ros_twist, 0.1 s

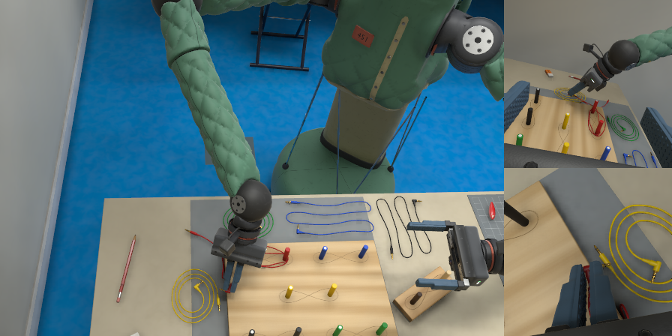R 959 36 64, 53 16 -83, 29 -96 0, 6. L 771 344 252, 50 -86 -7, -86 -51 6, 110. Camera 1390 244 1122, -55 -26 -79, -53 85 9

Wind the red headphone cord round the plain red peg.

right_twist: {linear: {x: -0.103, y: 0.136, z: -0.044}, angular: {x: -0.07, y: 0.25, z: 0.18}}
right_gripper: {position: 0.000}
left_twist: {linear: {x: 0.000, y: 0.001, z: 0.000}, angular: {x: 0.00, y: 0.00, z: 0.00}}
left_gripper: {position: 0.110}
